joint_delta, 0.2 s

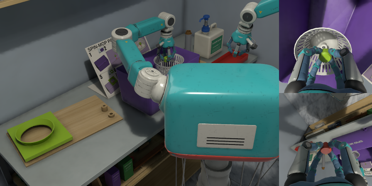R joints 159 48 -129 118 -41 46 173, 381 -96 309, 26 12 -96, 30 93 20, 21, tips 0 -17 122, 18 0 123, 0 17 122, -16 0 122. L joints 92 52 -75 80 -81 92 158, 542 230 193, 0 0 -100, -35 94 0, 25, tips 0 19 123, 20 0 123, 0 -20 123, -19 0 123. Torso joints 386. Base. Camera -936 163 961, 82 13 -55, 12 -99 -5

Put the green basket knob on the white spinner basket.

R500500500500500500500485t502528480i460496465m508465473r531494478 L489473493477486481498485t500484492i480500489m500524487r521499489 B500500500
